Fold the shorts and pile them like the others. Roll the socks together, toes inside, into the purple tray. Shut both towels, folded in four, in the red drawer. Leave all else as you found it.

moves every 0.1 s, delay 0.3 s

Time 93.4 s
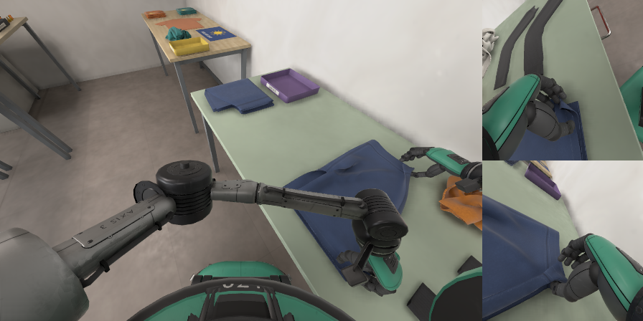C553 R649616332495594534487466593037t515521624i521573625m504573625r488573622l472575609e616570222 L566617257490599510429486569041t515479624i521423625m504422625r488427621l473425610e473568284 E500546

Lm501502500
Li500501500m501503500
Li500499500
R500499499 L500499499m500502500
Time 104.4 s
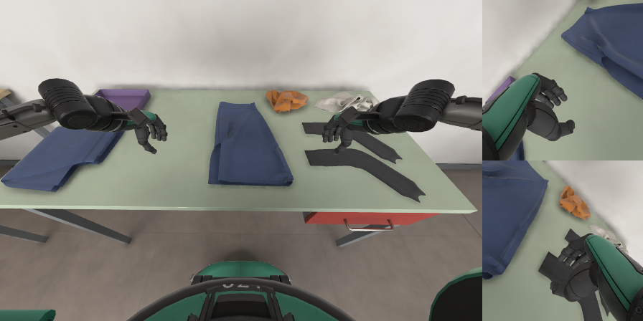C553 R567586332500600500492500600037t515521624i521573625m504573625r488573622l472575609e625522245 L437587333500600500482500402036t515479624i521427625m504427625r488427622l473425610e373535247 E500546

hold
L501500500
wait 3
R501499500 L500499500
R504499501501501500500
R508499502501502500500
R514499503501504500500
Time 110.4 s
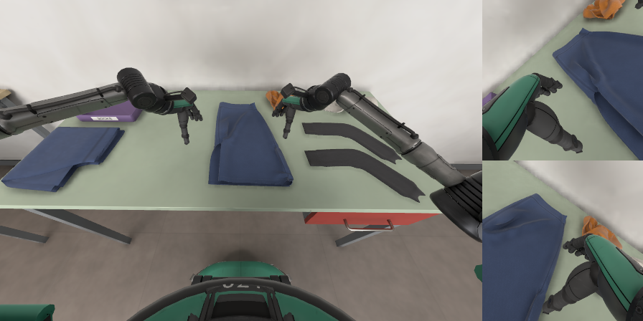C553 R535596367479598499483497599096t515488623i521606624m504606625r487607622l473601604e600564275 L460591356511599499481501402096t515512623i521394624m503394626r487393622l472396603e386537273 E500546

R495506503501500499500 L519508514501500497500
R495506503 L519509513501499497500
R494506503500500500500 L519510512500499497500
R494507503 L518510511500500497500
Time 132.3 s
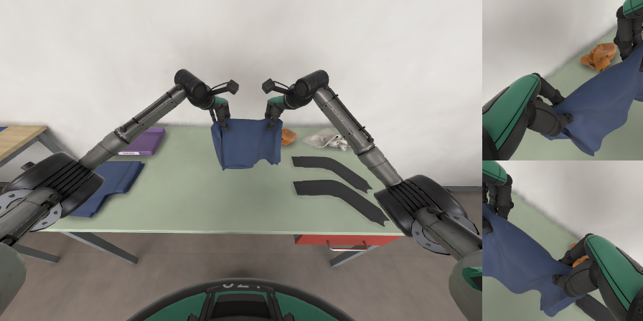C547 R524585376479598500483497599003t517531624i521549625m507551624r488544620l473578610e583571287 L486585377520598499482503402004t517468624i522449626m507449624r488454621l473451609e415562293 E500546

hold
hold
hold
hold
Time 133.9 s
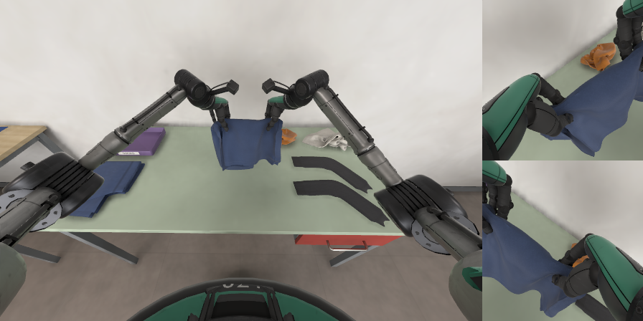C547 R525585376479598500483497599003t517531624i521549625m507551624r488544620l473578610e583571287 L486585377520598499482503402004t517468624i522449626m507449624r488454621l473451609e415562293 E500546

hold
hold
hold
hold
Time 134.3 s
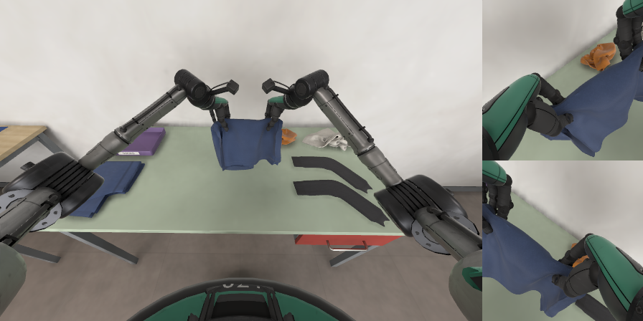C547 R525585376479598500483497599003t517531624i521549625m507551624r488544620l473578610e583571287 L486585377520598499482503402004t517468624i522449626m507449624r488454621l473451609e415562293 E500546

B500501499
B499504498
B497507497
B496509495
B495512494
B494515492
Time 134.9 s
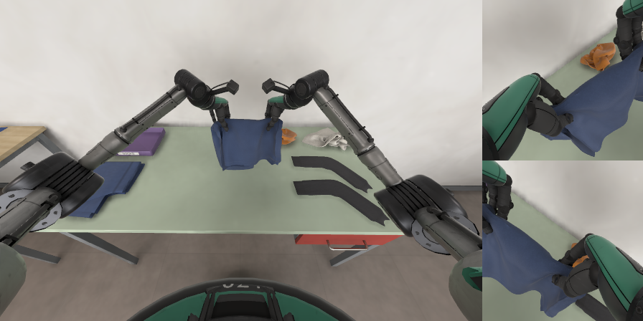C547 R524585376479598500483497599003t517531624i521549625m507551624r488544620l473578610e582571287 L486586377520598499482503402004t517468624i522449626m507449624r488454621l473451609e415562293 E500546

B492518491
B492521490
R499499499 B491524489
B490526487
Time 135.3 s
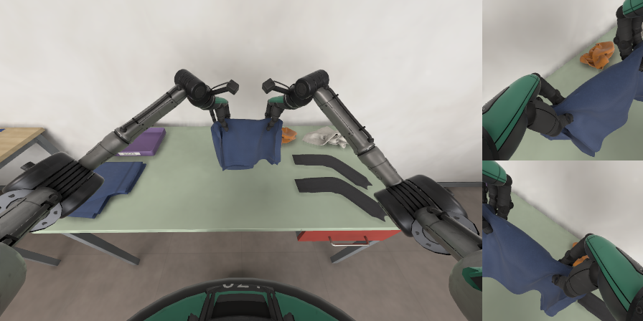C547 R524585376479598500483497599003t517531624i521549625m507551624r488544620l473578610e582571287 L486585377520598499482503402004t517468624i522449626m507449624r488454621l473451609e415562293 E500546

B488528486
B487531485
B487534483
B486536482
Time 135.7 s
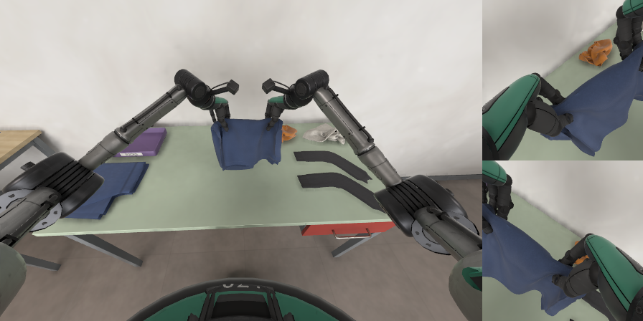C547 R524585376479598500483497599003t517531624i521549625m507551624r488544620l473578610e583571287 L486586377520598499482503402004t517468624i522449626m507449624r488454621l473451609e415562293 E500546

B485538481
B484540481
B484542479
B483544478
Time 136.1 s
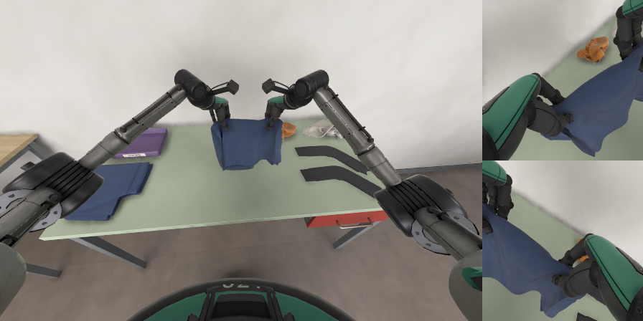C547 R524585376479598500483497599003t517531624i521549625m507551624r488544620l473578610e584571288 L486585377520598499482503402004t517468624i522449626m507449624r488454621l473451609e416562293 E500546

B482546477
B481547477
B481549476
B481550476
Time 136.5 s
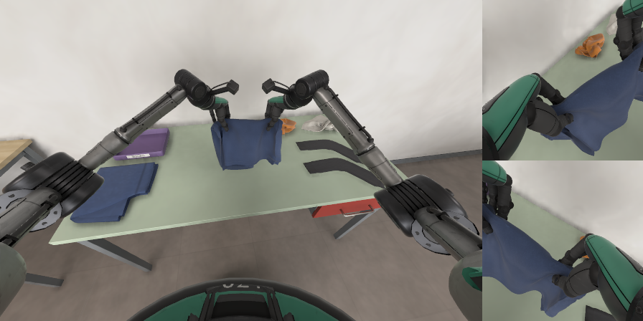C547 R524585376479598500483497599003t517532624i521549625m507551624r488544620l473578610e584571289 L486585377520598499482503402004t517468624i522449626m507449624r488454621l473451609e417562293 E500546

B481551475
B480552475
B479554474
B479554473
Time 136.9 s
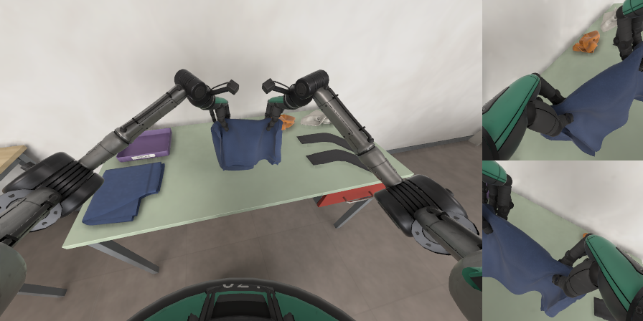C547 R524585377479598500483497599003t516532624i521549625m507551624r488544620l473578610e585572289 L486585377520598499482503402004t517468624i522449626m507449624r488454621l473451609e417562293 E500546

B479554473
B479555473
B479555473
B479555473
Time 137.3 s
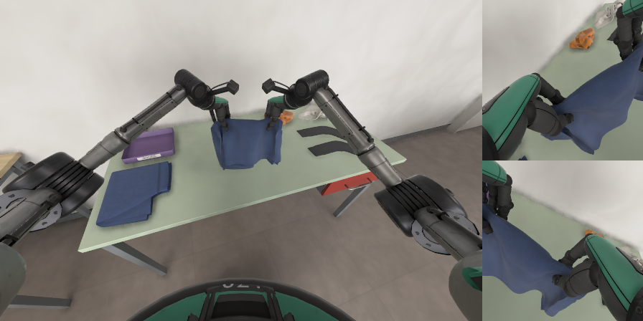C547 R525585377479598500483497599003t516532624i521549625m507551624r488544620l473578610e585572289 L486585377520598499482503402004t518468624i522449626m507449624r488454621l473451609e417562293 E500546

B479555473
B479556473
B479555473
B479554474
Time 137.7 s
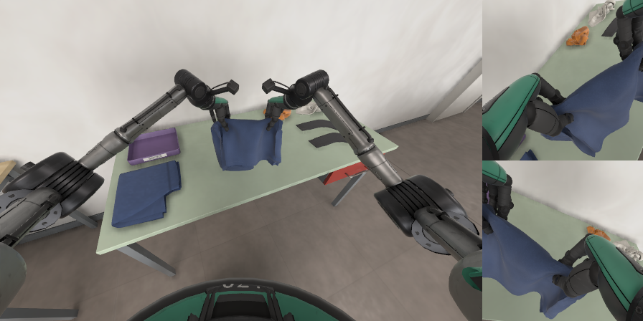C547 R524585376479598500483497599003t516532624i521549625m507551624r488544620l473578610e585571289 L486585377520598499482503402003t518468624i522449626m507449624r488454621l473451609e417562293 E500546

B479553474
B479553474
B480552474
B481550475
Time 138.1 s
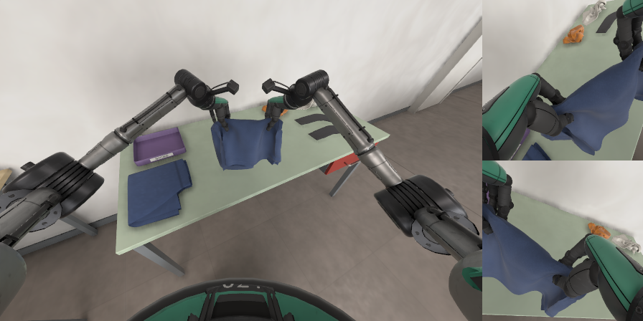C547 R525585377479598500483497599003t516532624i521549625m507551624r488544620l473578610e583572287 L486585377520598499482503402003t518468624i522449626m507449624r488454621l473451609e415562293 E500546

Lm498511495 B481549476
B481548477
Lm499511494 B482546477
Lt503456477m501511494 B483544478
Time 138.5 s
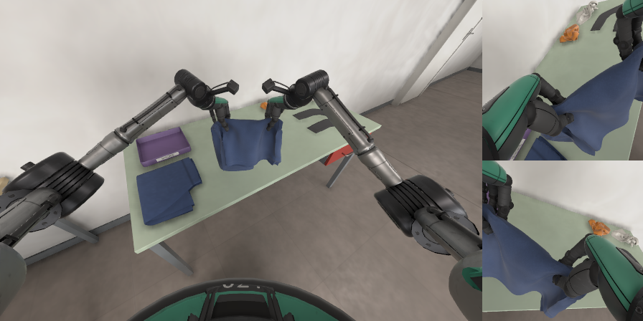C547 R525585377479598500483497599003t516532624i521549625m507551624r488544620l473578610e585572289 L486585377520598499482503402003t518468624i522449626m507450624r488454621l473451609e417562293 E500546

B484543479
Lt503456476 B484541480
Rm498490495 B485539481
Lt503456476 B485537482
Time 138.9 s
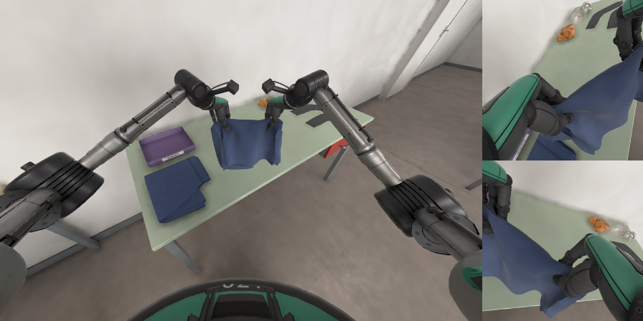C547 R524585377479598500483497599003t515532624i521549625m507551624r488544620l473578610e585572289 L486585377520598499482503402003t518467624i522448626m502451624r489455620l473451609e417562293 E500546

B486534483
B487531485
Rt506542478 B489529486
B490527487
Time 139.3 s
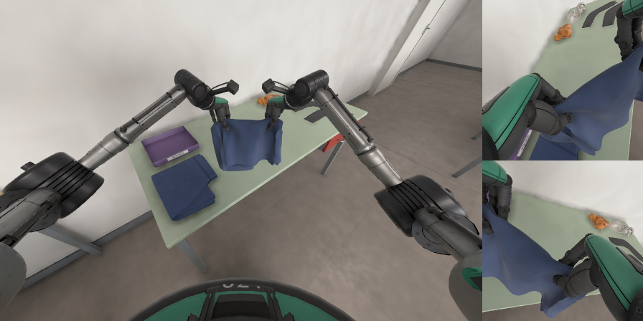C547 R525585376479598500483497599003t515532624i521549625m504552624r488544620l473578610e584571288 L486585377521598499482503402002t519467624i522448626m502451624r489455620l473451609e417562293 E500546

B490525488
B491522489
B492519490
B494516492
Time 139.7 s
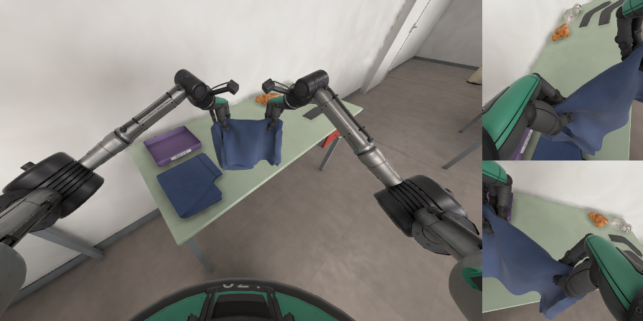C547 R524585376479598500483497599003t515532624i521549625m504552624r488544620l473578610e584572288 L486585377520598499482503402002t519467624i522448626m502451624r489455620l473451609e416562293 E500546

B495513494
B496510495
B497507496
B498505498
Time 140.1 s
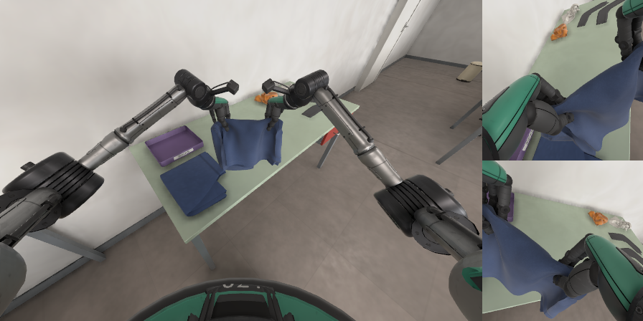C547 R525585377479598500483497599003t515532624i521549625m504552624r488544620l473578610e584572288 L486585377521598500482503402002t519467624i522448626m502451624r489455620l473451609e416562293 E500546

B499503499
B499506497
B500513492
B500522486
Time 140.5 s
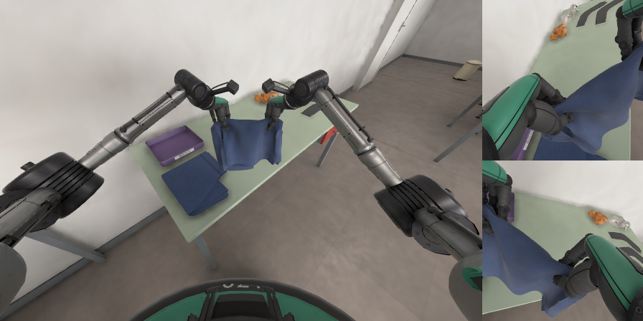C547 R524585376479598500483497599003t515532624i521549625m504552624r488544620l473578610e583571287 L486585377520598499482503402002t519467624i522448626m502451624r489455620l473451609e415562293 E500546

B500531481
B500539476
B500546472
B501551468
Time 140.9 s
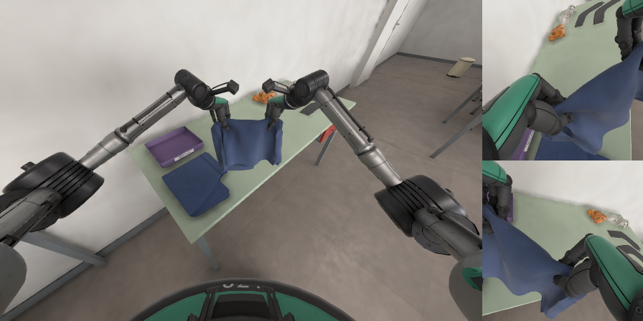C547 R524585376479598500483497599003t515532624i521549625m504552624r488544620l473578610e582571288 L485585377520598499482503402002t519467624i522448626m502451624r489455620l473451609e415562292 E500546

B501555466
B501558464
B500560464
B501559464
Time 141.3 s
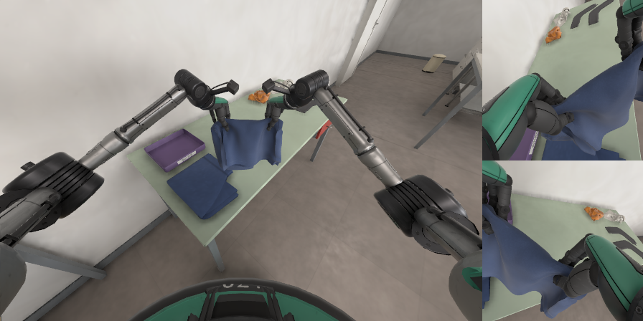C547 R524585377479598500483497599003t514532624i521549625m504552624r488544620l473578610e585572288 L486585377520598500482503402002t519467624i522448626m502451624r489455620l473451609e417562292 E500546

B501557465
B501554467
B500549470
B500542474
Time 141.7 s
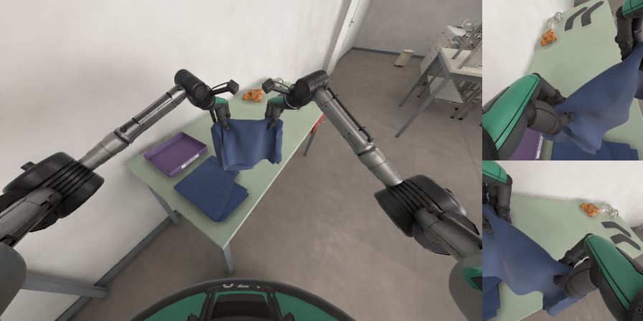C547 R525585377479598500483497599003t514532624i521549625m504552624r488544620l473578610e585572288 L486585377521598500482503402002t519467624i522448626m502451624r489456620l473451609e418562292 E500546

B500535478
B500527484
B500518489
B500508495
